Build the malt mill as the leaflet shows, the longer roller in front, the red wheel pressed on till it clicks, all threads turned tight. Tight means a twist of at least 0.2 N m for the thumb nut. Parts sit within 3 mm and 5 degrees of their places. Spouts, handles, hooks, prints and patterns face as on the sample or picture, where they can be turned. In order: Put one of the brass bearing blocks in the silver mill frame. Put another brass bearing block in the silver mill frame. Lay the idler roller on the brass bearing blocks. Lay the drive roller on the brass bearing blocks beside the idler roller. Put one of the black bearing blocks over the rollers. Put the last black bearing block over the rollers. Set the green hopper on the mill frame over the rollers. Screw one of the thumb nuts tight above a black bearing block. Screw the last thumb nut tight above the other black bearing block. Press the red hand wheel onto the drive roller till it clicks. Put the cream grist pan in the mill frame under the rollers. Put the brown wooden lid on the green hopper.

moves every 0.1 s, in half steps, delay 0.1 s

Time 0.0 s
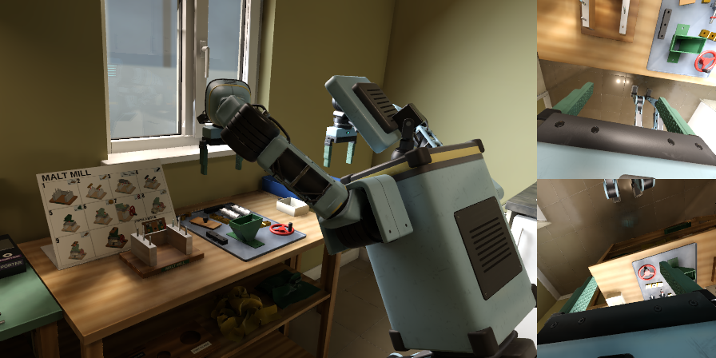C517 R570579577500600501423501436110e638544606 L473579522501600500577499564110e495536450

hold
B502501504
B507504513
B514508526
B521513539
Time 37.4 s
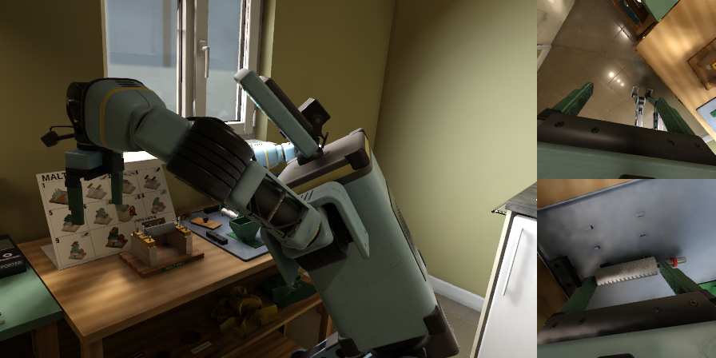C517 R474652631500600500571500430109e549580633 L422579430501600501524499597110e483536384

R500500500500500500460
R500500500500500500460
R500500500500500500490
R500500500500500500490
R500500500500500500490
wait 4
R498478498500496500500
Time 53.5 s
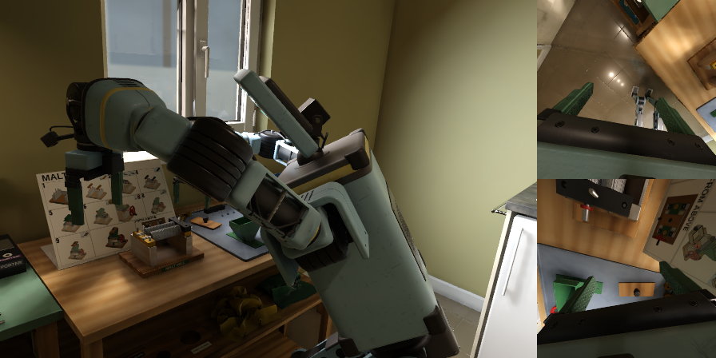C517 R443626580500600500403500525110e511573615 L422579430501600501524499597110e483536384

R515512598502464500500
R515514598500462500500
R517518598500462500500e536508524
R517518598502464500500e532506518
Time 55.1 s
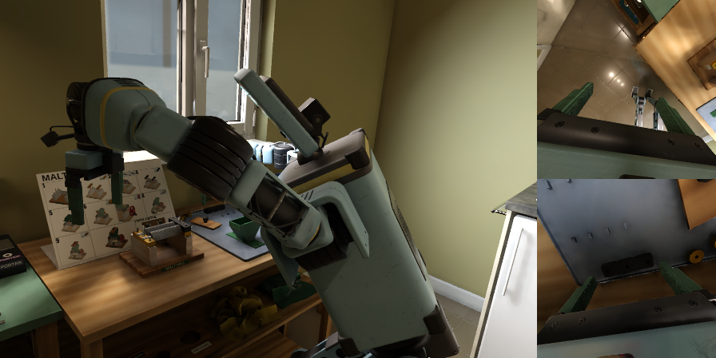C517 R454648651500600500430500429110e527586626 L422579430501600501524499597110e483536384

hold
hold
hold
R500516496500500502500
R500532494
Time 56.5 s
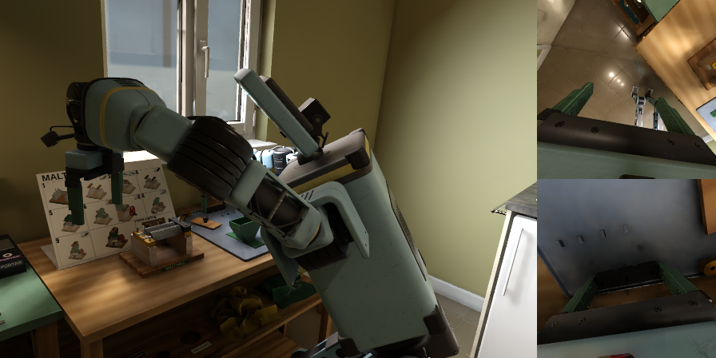C517 R454657650500600500430500428103e527590626 L422579430501600501524499597110e483536384

R500500500500500500493
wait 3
R498476498500502500500
R496452492500508500500
R492432474500518500500e506462502
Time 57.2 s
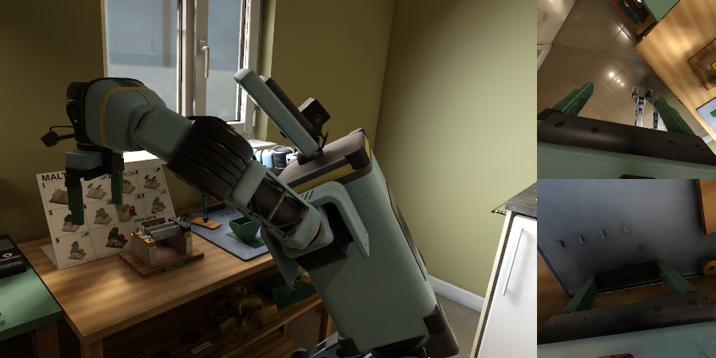C517 R454655650500600500430500428100e527589626 L422579430501600501524499597110e483536384

R484426452500528500500e502460500
R479428434498532500500
R477438424498532498500
R473442418500530500500
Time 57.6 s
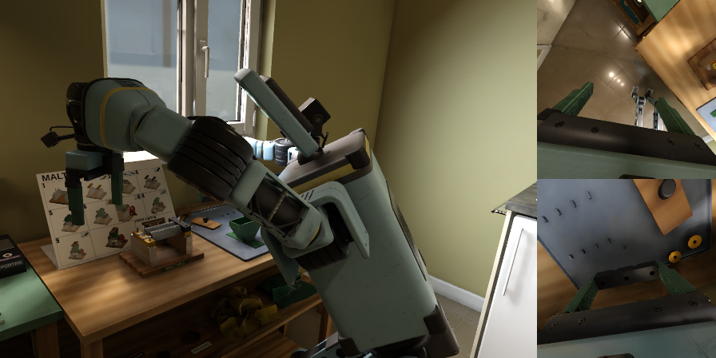C517 R451640640499600500418499443100e527582626 L422579430501600501524499597110e483536384

R471450414500530500500
R471454410498530500500
R471458408498530500500
R471462408500530500500
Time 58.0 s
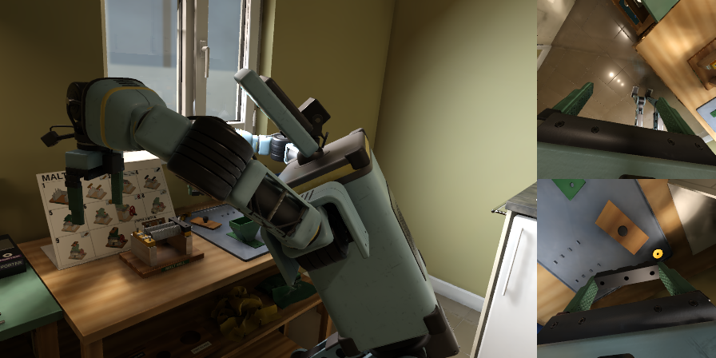C517 R445628621499600500407500463100e522577623 L422579430501600501524499597110e483536384

R469466406500530500500e458476470
R469468406500530500500e456474466
R469468406498530500500e458478464
R471472406498530500500
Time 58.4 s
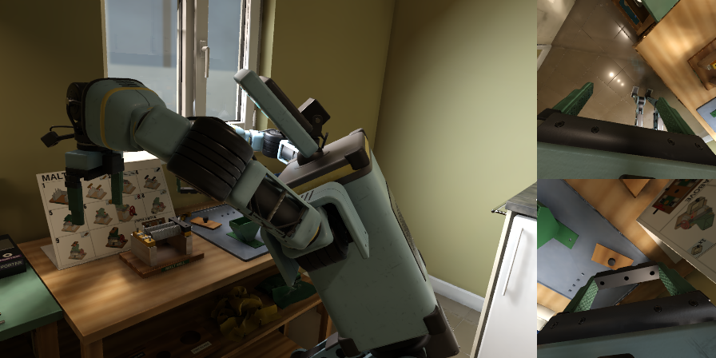C517 R439620601500600501401500486100e514572617 L422579430501600501524499597110e483536384

R469474404500530500500
R469478404500530500500
R469480404500530500500
R469482404500530500500
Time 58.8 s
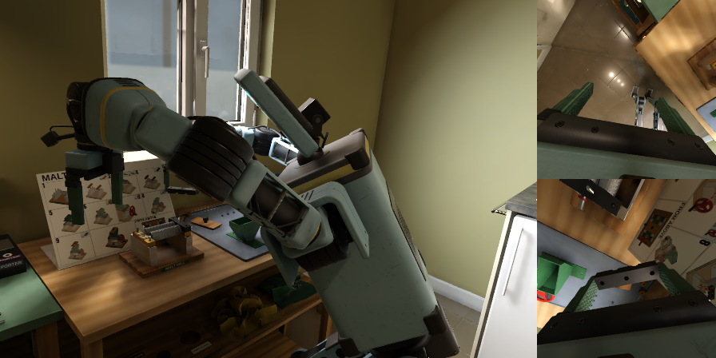C517 R432614579500600500400500509100e503569607 L422579430501600501524499597110e483536384

R469484404500530500500
R469486402500532502500e457482430
R469490402500532502500
R469494402498532500500
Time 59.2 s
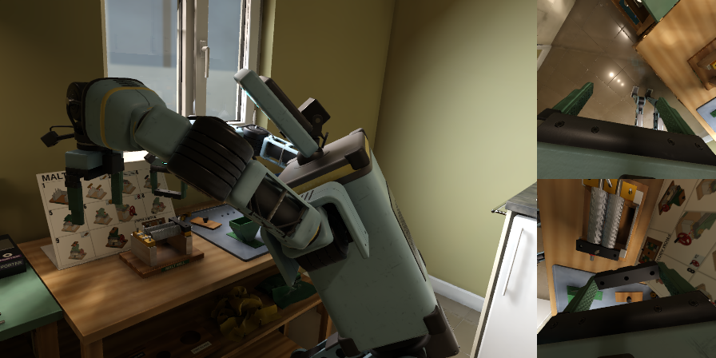C517 R425611558500600501405500532100e493566592 L422579430501600501524499597110e483536384

R469502404498534500500
R469512408500534502500
R473522416500534502500
R479536434500532500500
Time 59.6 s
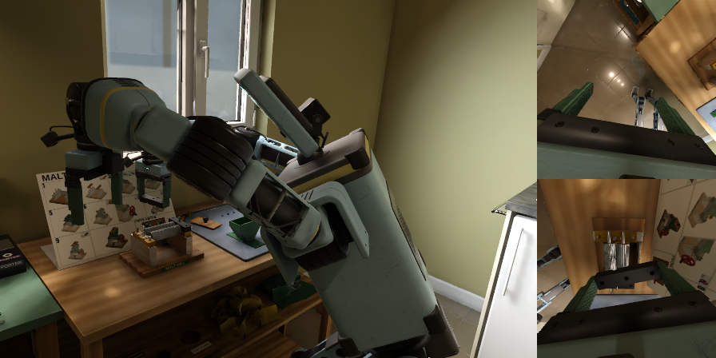C517 R418611536500600500417500555100e485566574 L422579430501600501524499597110e483536384

R486544456500528500500
R492542478500518500500
R498534494
R500518500
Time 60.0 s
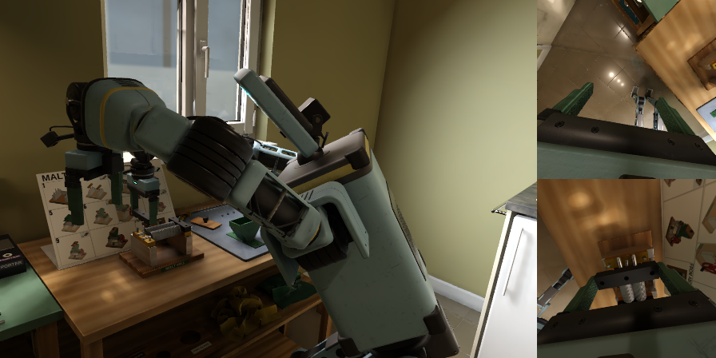C517 R415620526500600500430500571100e482570563 L422579430501600501524499597110e483536384

hold
hold
R500500500500502500500
hold
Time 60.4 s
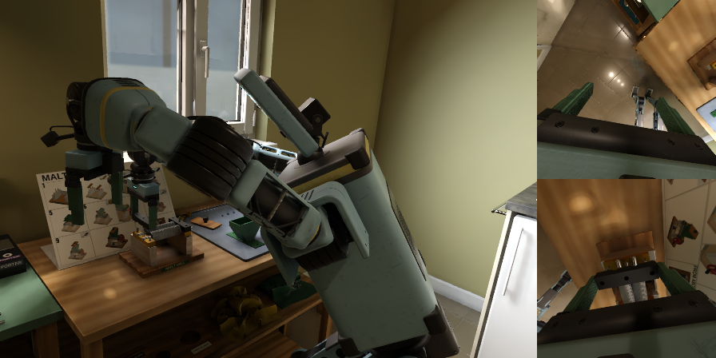C517 R415622526500600500430500571100e482571564 L422579430501600501524499597110e483536384

hold
R500508500
R500516500500502500500
R500522502
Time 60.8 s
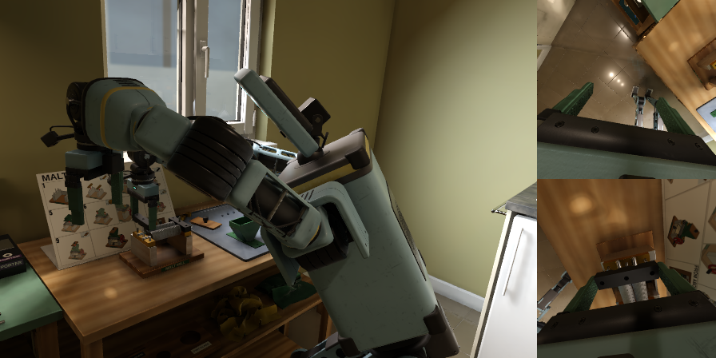C517 R415624526500600500431500572100e482572564 L422579430501600501524499597110e483536384

R500524502
R500526500
R500526500
R500526500
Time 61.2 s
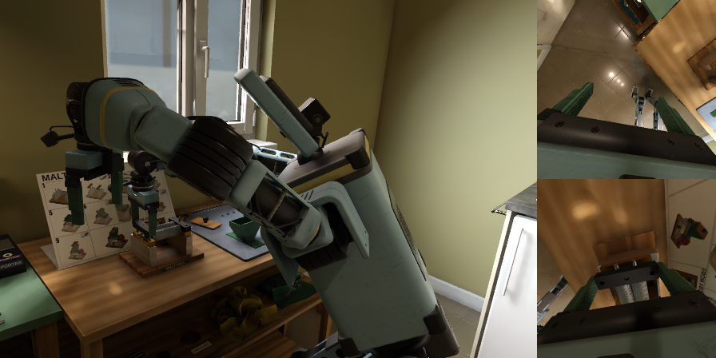C517 R415629526500600500431500572100e481574564 L422579430501600501524499597110e483536384

R500524500
hold
hold
R500500500
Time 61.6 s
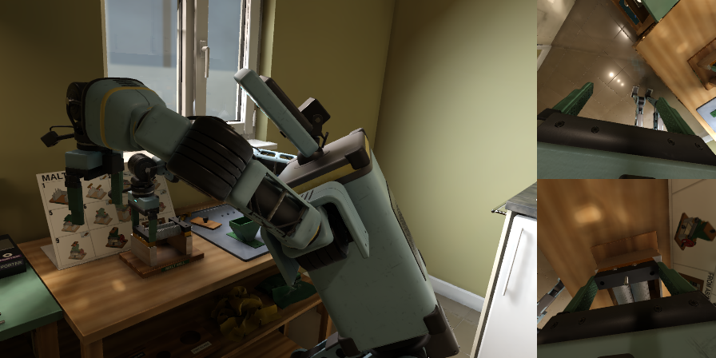C517 R415633526500600500431500572100e481577565 L422579430501600501524499597110e483536384

hold
R500502500500500500510
hold
hold
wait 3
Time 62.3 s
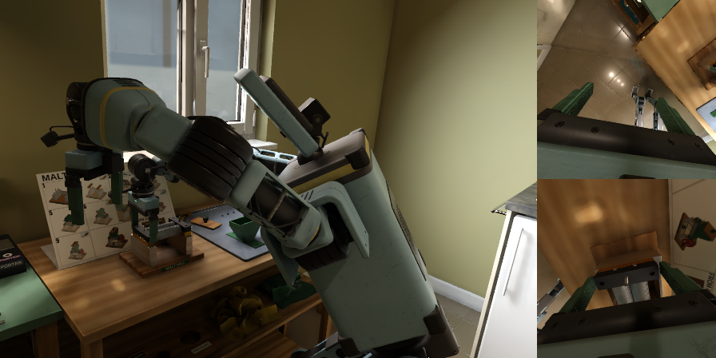C517 R415633526500600500431500572110e481577565 L422579430501600501524499597110e483536384

R500476500
R502452502
R514436508
R528438520500498500493
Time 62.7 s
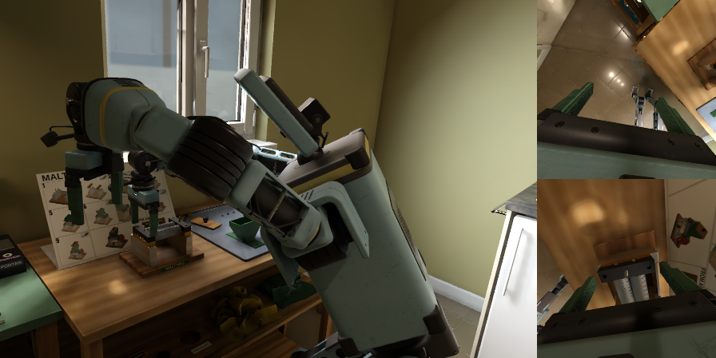C517 R415626526500600500431500572110e481574565 L422579430501600501524499597110e483536384

R552460539e527460574
R573486553500498500493e537474600
R583500559500498500493e545490606
R583504559498498498493e549494597
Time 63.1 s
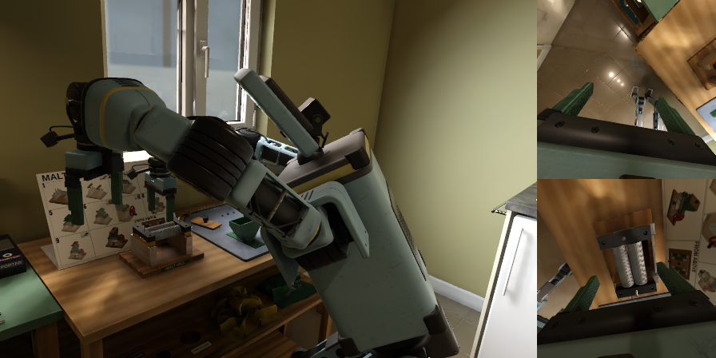C517 R428619535499600500430499571095e487567580 L422579430501600501524499597110e483536384

R581506559500498498493
R583508559500498498500
R583510559500498498493
R583510559
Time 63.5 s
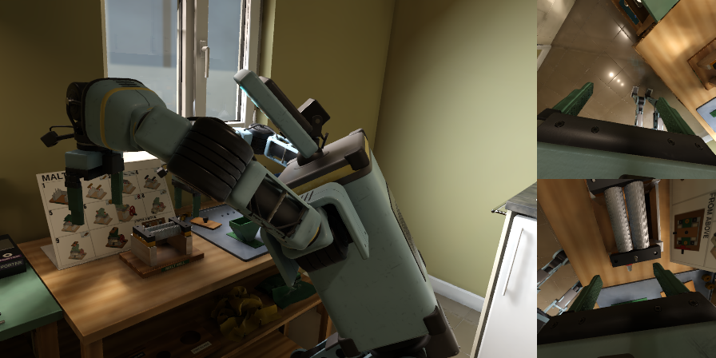C517 R446621548499600500429499570082e499566600 L422579430501600501524499597110e483536384

R581512559500498498492
R581514559
R583514559500498498500e579510561
R583514559e585510557
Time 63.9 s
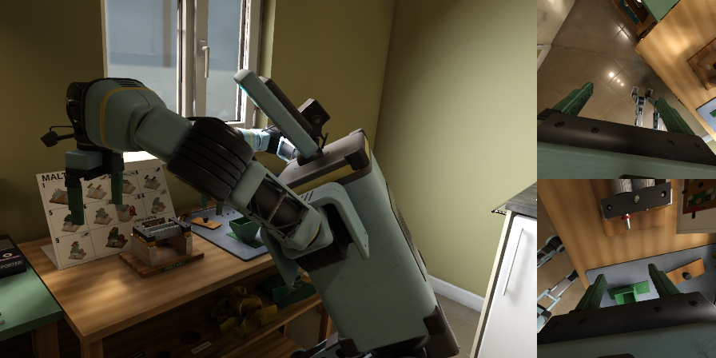C517 R464623561500600500428499569074e514568616 L422579430501600501524499597110e483536384

R581516559500498498500e587516551
R579518559
R575520555500498500500
R571524549500498500500
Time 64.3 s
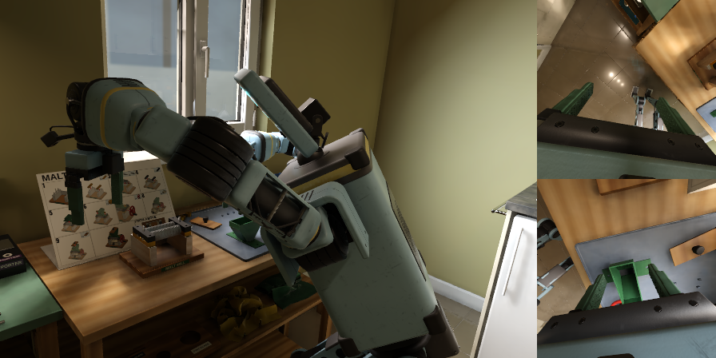C517 R482627574500600500427500569074e534572628 L422579430501600501524499597110e483536384

R552526535
R530526520500498498500
R512518510
hold
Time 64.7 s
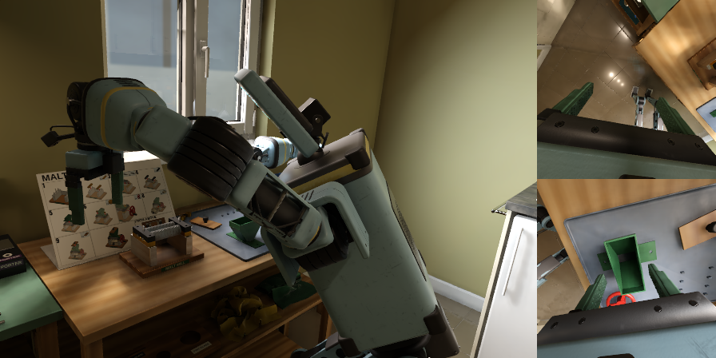C517 R492633581500600500426500567074e549577632 L422579430501600501524499597110e483536384

hold
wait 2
R500516502
R500532504
R500538502
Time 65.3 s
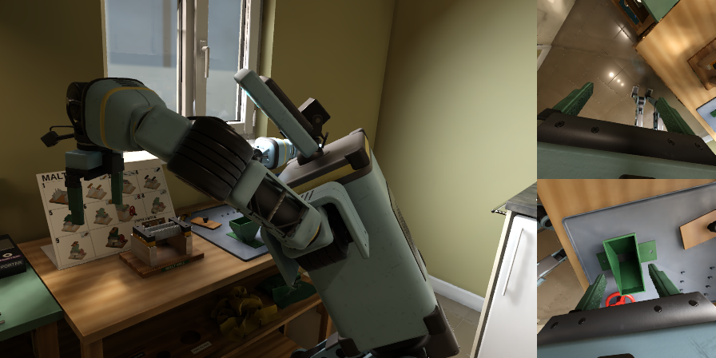C517 R492634581500600500426500567074e549578633 L422579430501600501524499597110e483536384

R500536500
R500534500
R500530500
R500518500
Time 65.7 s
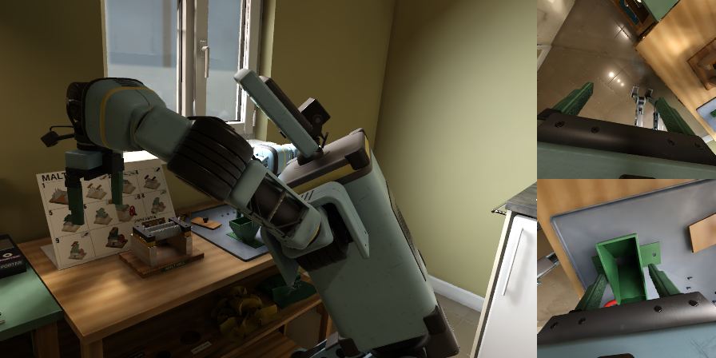C517 R492642581500600500426500567074e549581633 L422579430501600501524499597110e483536384

hold
hold
R500500500500500500496
Re500492502
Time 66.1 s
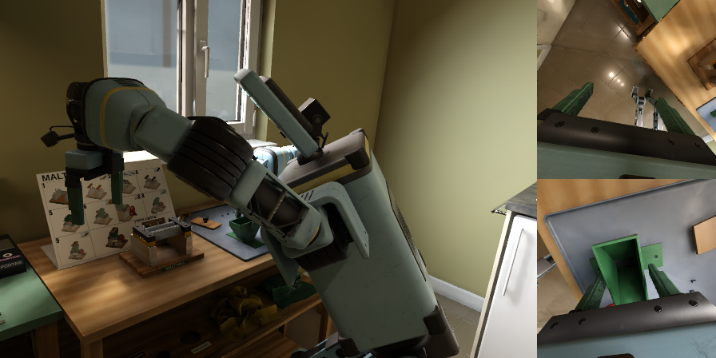C517 R492644581500600500426500567074e549582633 L422579430501600501524499597110e483536384

R500500500500500500496
hold
R500500500500500500496
hold
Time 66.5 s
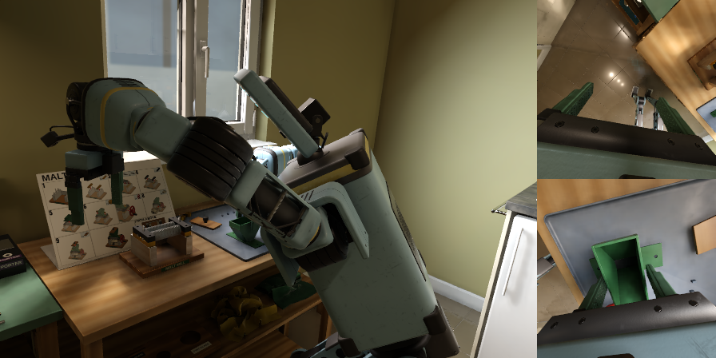C517 R492644581500600500426500567066e549581633 L422579430501600501524499597110e483536384

R500500500500500500496
hold
R500500500500500500496
hold
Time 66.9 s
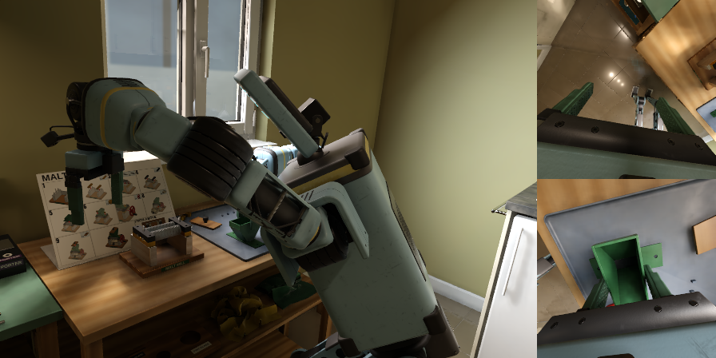C517 R492644581500600500426500567058e549581633 L422579430501600501524499597110e483536384

R500500500500500500496
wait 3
R498476500500498500500
R494452496500492500500
R482434488500480500500
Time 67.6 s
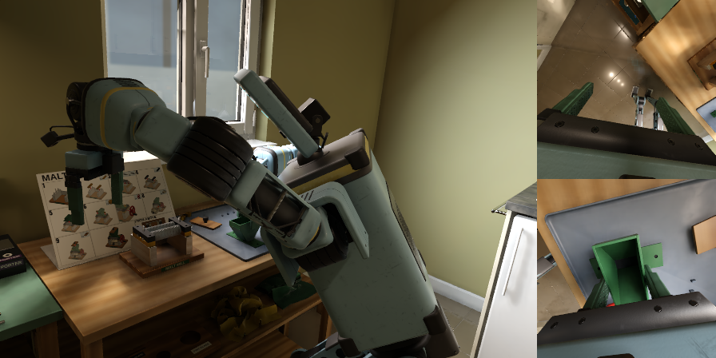C517 R492643581500600500426500567056e549581633 L422579430501600501524499597110e483536384

R470424480500470500500
R456424472500466500500
R448432465500466500500e438460477
R444440461500466500500e436460473
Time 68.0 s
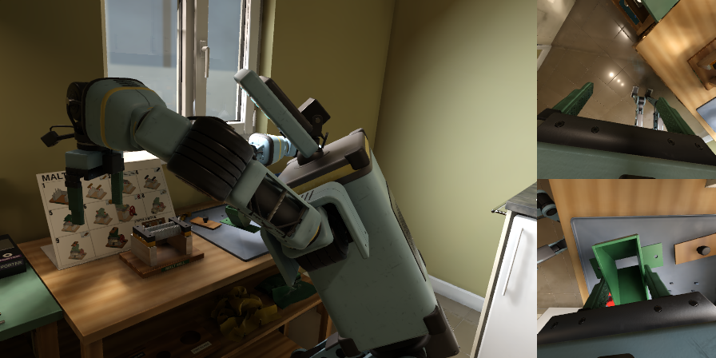C517 R486627577500600500414500551056e541575630 L422579430500600501524499597110e483536384

R442446459500464502500e436466469
R440452459500464502500e436470465
R436454457500466500500e434470459
R436458457500466500500
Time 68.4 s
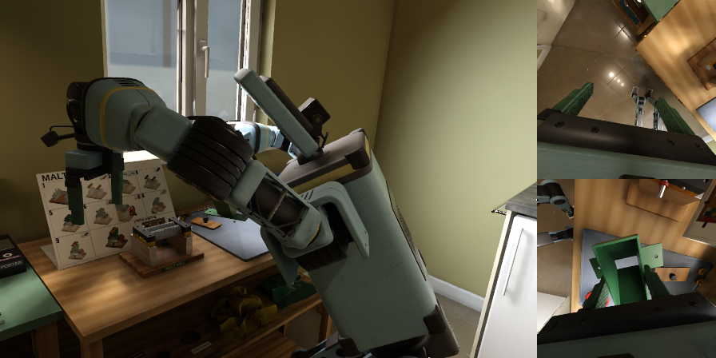C517 R473615569500600500403500526056e527567623 L422578430500600501524499597110e483535384

R436460455500464502500
R436466457500464502500
R436468457500466500500
R436472457500466500500
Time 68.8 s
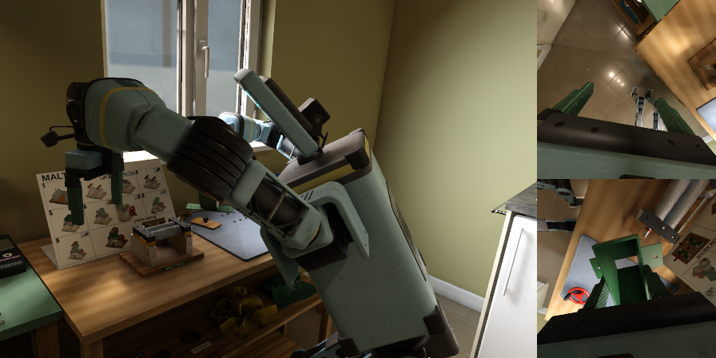C517 R459607559500600500400500499056e513562613 L422579430501600501524499597110e483536384

R436474455500466502500
R438478457500464502500
R440484459500464502500e457492442
R440490461500466500500e461492440
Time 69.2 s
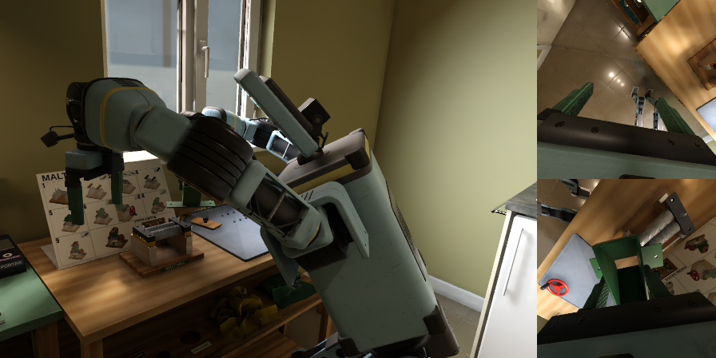C517 R445601549500600500404500472056e501560600 L422579430501600501524499597110e483536384

R442494461500466500500
R446502463500464502500
R452512468500466502500
R464526476500468502500
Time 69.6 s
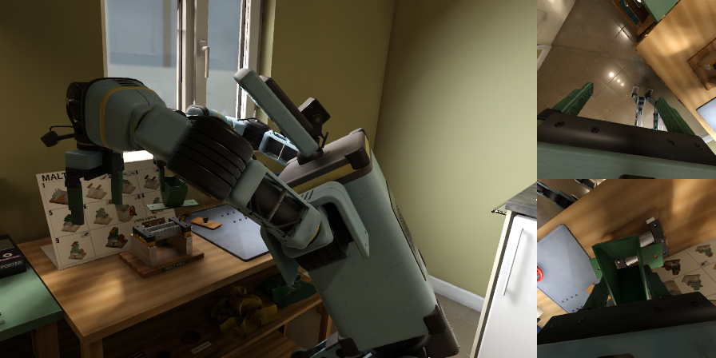C517 R432600541500600500415500447056e492560587 L422579430501600501524499597110e483536384

R476538484500472502500
R488538492500484500500
R496528498500494500500
R500516500
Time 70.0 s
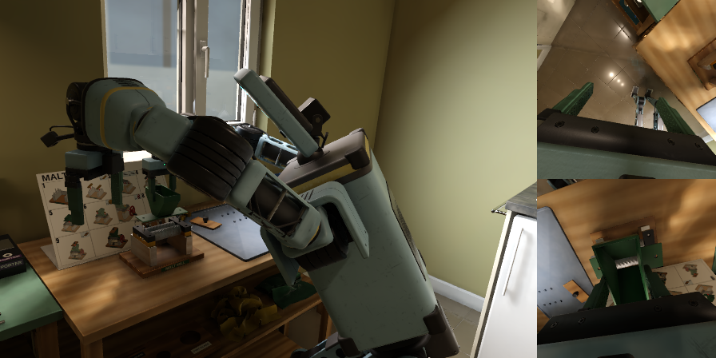C517 R426607537500600500427500432056e488564581 L422579430501600501524499597110e483536384

hold
hold
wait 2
R500506502
R500512502500498500500
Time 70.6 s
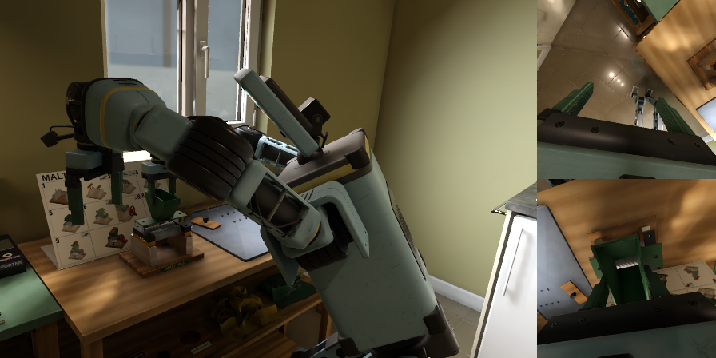C517 R426609537500600500427500431056e488566582 L422579430501600501524499597110e483536384

R502516502
R502516500
R500518500
R500520500
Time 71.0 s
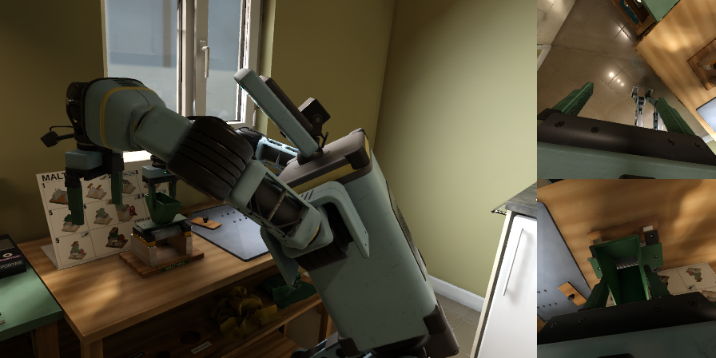C517 R427613537500600500428500430056e488567583 L422579430501600501524499597110e483536384

R500514500
hold
hold
R500500500500500500510
